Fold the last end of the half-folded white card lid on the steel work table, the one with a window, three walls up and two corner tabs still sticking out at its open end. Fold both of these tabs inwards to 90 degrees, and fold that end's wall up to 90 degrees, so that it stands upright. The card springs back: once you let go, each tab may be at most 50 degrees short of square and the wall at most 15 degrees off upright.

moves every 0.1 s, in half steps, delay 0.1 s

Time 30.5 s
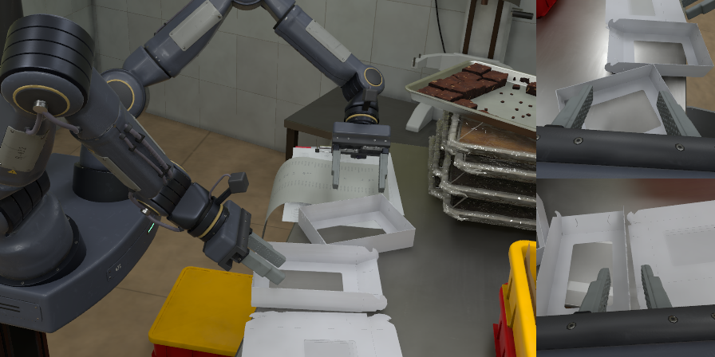C527 R508658470579561496495500400036e438561430 L545651528491557419401500511075e489571593

hold
hold
hold
L496496500
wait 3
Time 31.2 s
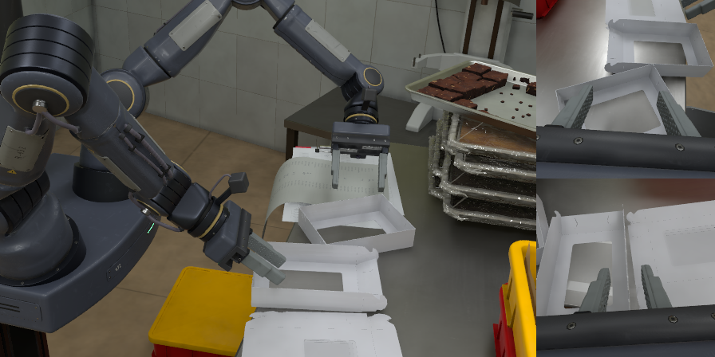C527 R508658470579561496495500400036e438561430 L545651528491557418401500511075e489571593

R504516502
R512534502
R518548500
R518550500
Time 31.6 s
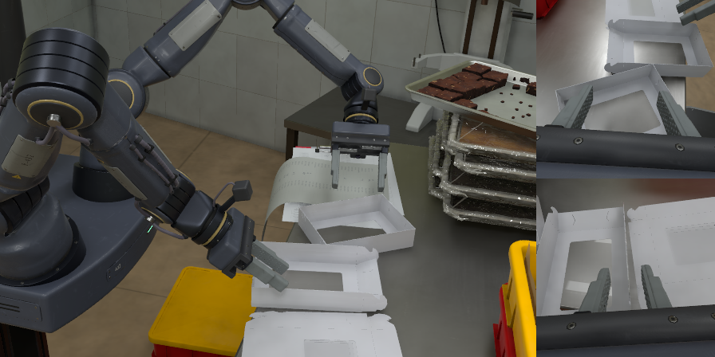C527 R510663470579562496495500400036e442565429 L545651528491557418401500511075e489571593

R514544500
R508532500
R504514500
hold
